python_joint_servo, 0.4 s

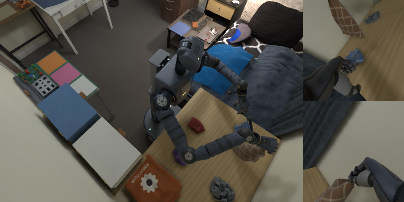R joints 80 27 -66 90 40 -57 42, 699 -33 348, 43 18 -88, 81 35 47, 0, tips 14 42 125, 21 48 125, 6 50 127, -13 47 122, -27 49 109. L joints 15 46 -18 112 54 -66 -6, 504 245 84, 5 -3 -100, -82 57 -5, 46, tips 15 -16 124, 21 -77 125, 4 -77 125, -12 -78 121, -28 -80 109. Torso joints 720. Base. Camera 301 -566 1310, -29 33 -90, 79 62 -3
right.servo_j([1.390, 0.479, -1.152, 1.575, 0.703, -0.988, 0.736])
right.gripper.move(0.000)
right.move_thumb(0.014, 0.042, 0.125)
right.move_index(0.021, 0.048, 0.125)
right.move_middle(0.006, 0.050, 0.127)
right.move_ring(-0.013, 0.047, 0.122)
right.move_little(-0.027, 0.049, 0.109)
left.servo_j([0.259, 0.798, -0.317, 1.960, 0.938, -1.160, -0.097])
left.gripper.move(0.046)
left.move_thumb(0.015, -0.016, 0.124)
left.move_index(0.021, -0.077, 0.125)
left.move_middle(0.004, -0.077, 0.125)
left.move_ring(-0.012, -0.078, 0.121)
left.move_little(-0.028, -0.080, 0.109)
torso.move(0.720)
base.move(0.000, 0.000, 0.000)

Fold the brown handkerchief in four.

right.servo_j([1.360, 0.530, -1.152, 1.638, 0.722, -1.008, 0.738])
right.move_thumb(0.020, 0.081, 0.106)
right.move_index(0.019, 0.029, 0.115)
right.move_middle(0.005, 0.037, 0.119)
left.servo_j([0.269, 0.785, -0.330, 1.981, 0.916, -1.177, -0.070])
left.move_index(0.021, -0.078, 0.125)
left.move_middle(0.004, -0.078, 0.125)
